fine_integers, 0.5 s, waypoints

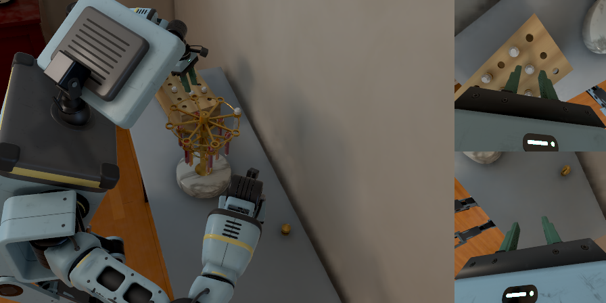R 479 -174 221, 6 25 -97, 97 -26 0, 45. L 438 476 150, 21 -15 -96, -61 -80 -1, 36. Base. Camera 282 -807 1220, 16 65 -74, 98 -18 5
47921,-17372,22119,-23512,-18053,-3026,4550,43790,47615,14984,28784,-9710,3872,3579,0,0,0

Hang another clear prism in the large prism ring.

47918,-17360,22116,-23511,-18055,-3024,4550,43978,47462,12053,28792,-9700,3866,3579,-3,1,1
